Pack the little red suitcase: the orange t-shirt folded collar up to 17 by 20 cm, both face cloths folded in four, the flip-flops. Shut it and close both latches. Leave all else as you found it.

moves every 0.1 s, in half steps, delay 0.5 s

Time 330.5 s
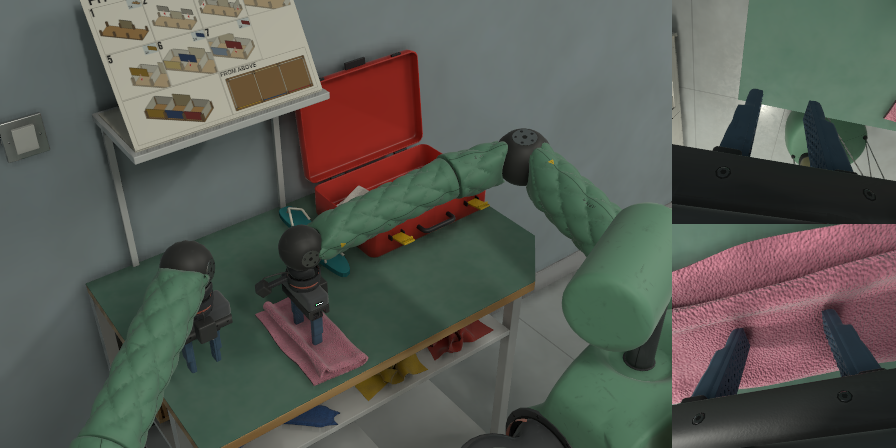C535 R479789564501600500447500585065e595716613 L436758513500600500583500556037e420725390

hold
hold
hold
hold
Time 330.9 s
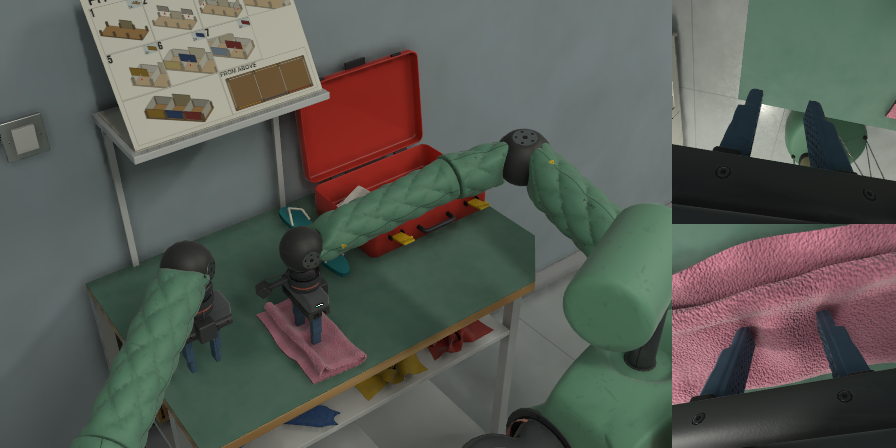C535 R479789564500600501447499585055e595716613 L436758513500600500583500556037e420725390

hold
R503504500500500500490
R503504500500500500490
R503502500500500500490
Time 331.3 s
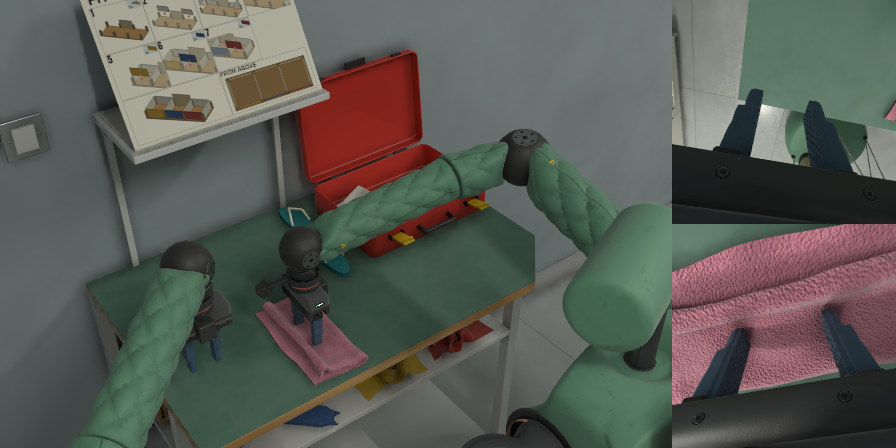C535 R479789564500600501447500585064e595716613 L436758513500600500583500556037e420725390

hold
R503504500500500500493
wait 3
R504502498500500500491
R504502498500500500490
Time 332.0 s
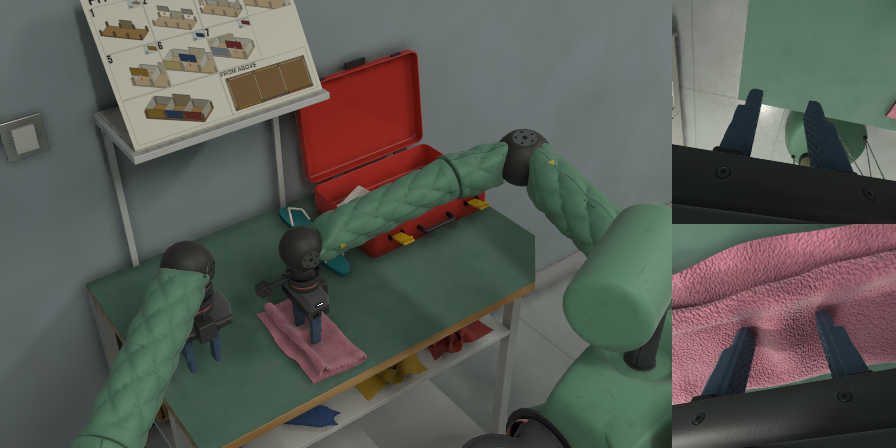C535 R479789564500600500447500585054e595717613 L436758513500600500583500556037e420725390

R503504500500500500492
hold
R503502500500498500492
hold
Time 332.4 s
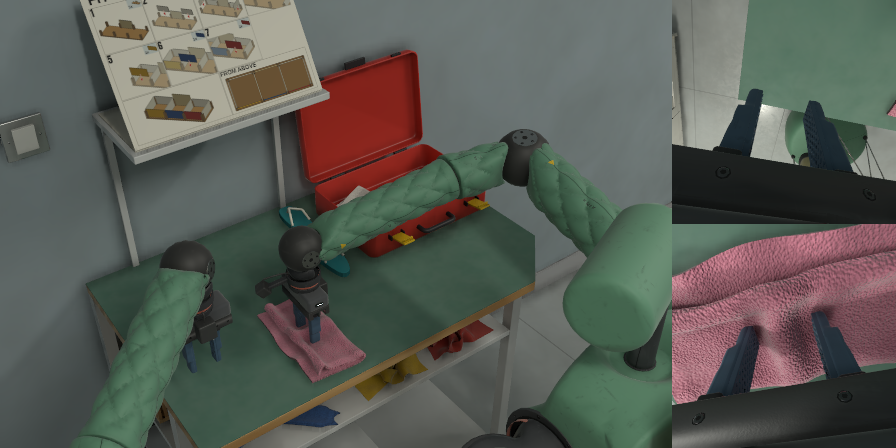C535 R479789564500600500448500585039e595717613 L436758513500600500583500556037e420725390

R503504500500500500490
R504504498500500500490
R504504498500500500494
hold
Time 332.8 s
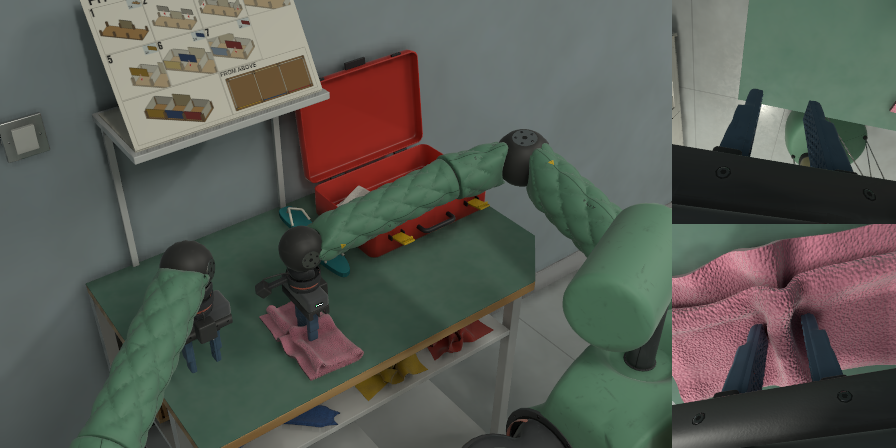C535 R479789564500600500448500585024e595717613 L436758513500600500583500556037e420725390

R503504500500500500495
R503504500500500500495
R503504500500500500495
R503504500500500500495
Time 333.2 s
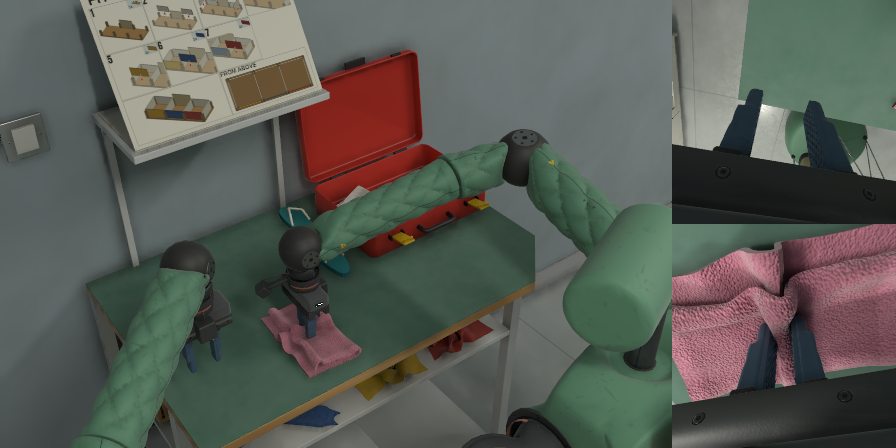C535 R479789564500600500447500585011e595717613 L436758513500600500583500556037e420725390

R503504500500500500495
hold
hold
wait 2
R503492500
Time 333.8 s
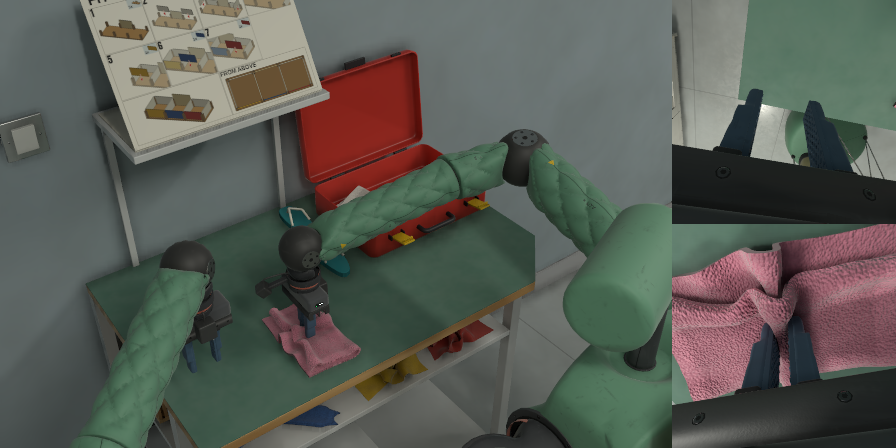C535 R479789564500600500447500585009e595717613 L436758513500600500583500556037e420725390

R504478501e494490495
R506460502 Le499496504
R509444502
R510438503
R510442506
R512446510500498500500
R515446513
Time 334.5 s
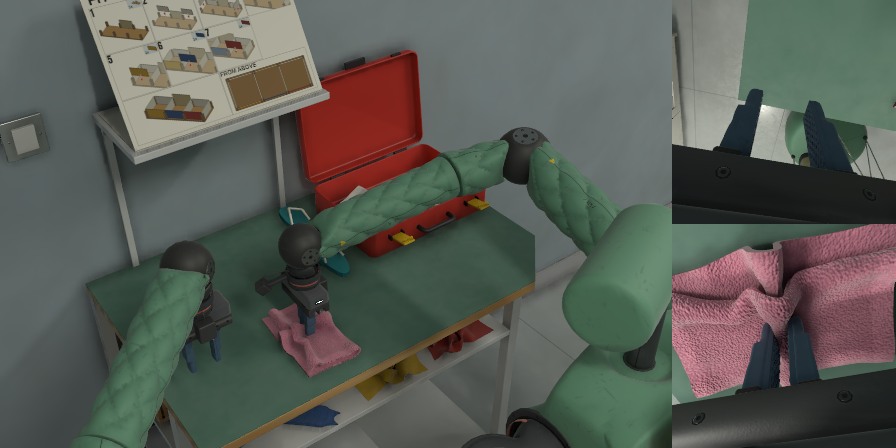C535 R479786565501600500447500585009e595714613 L436758513500600500583500556037e420725390

R518448516500498500500
R521448518500498500500
R526448522
R526450525502496501500
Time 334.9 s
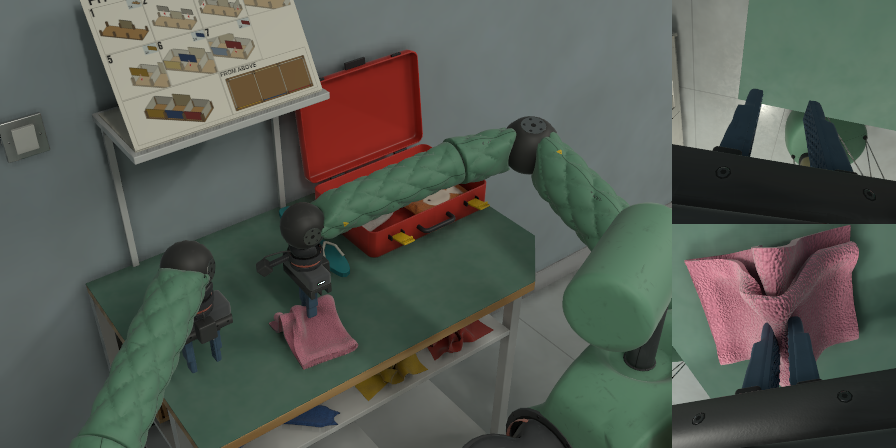C535 R481775566500600500447500585009e598709613 L436758513500600500583500556037e421725390

R523460522
R518470516
R509484508
L501498498
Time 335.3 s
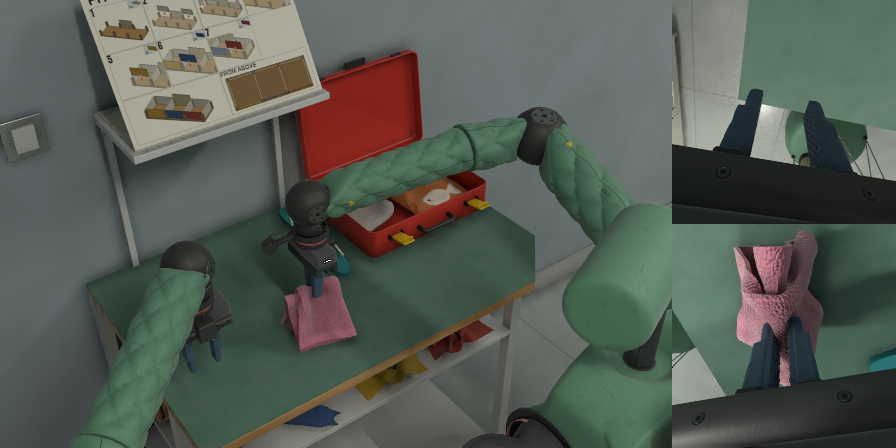C535 R484765569501600500446500584009e602705613 L436758513500600500583500556037e421725390

R503498500
hold
hold
hold
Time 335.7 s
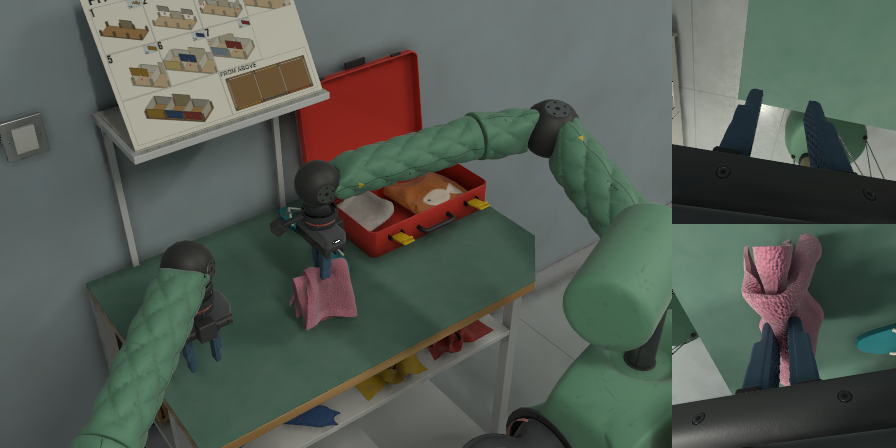C535 R488757573500600501444500583009e608701615 L436758513500600500583500556037e421725390

hold
hold
hold
hold
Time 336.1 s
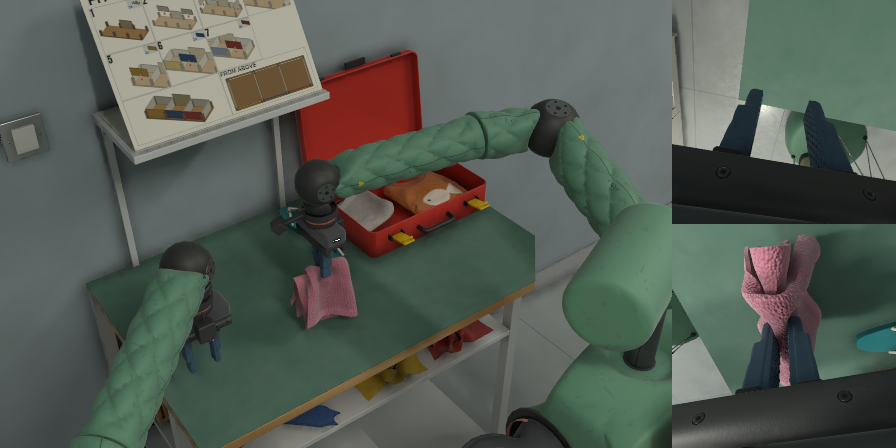C535 R488758574500600501444500583009e608701615 L436758513500600500583500556037e421725390

hold
hold
hold
hold
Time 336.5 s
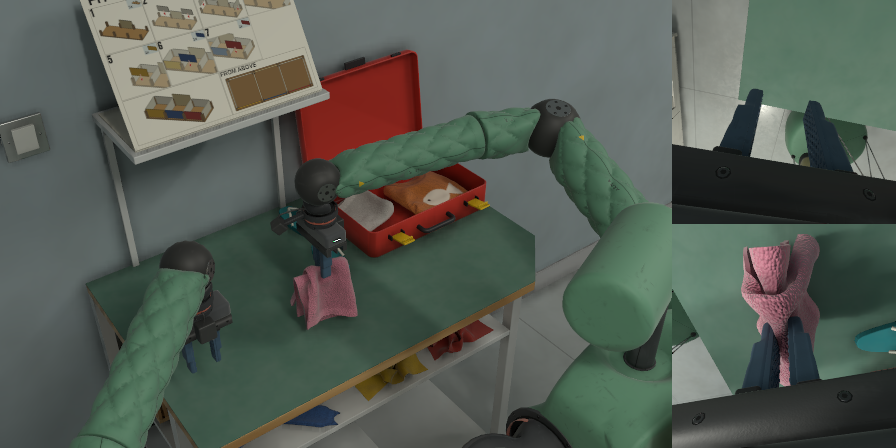C535 R488758574500600501444500583009e608701615 L436758513500600500583500556037e421725390

hold
hold
hold
hold
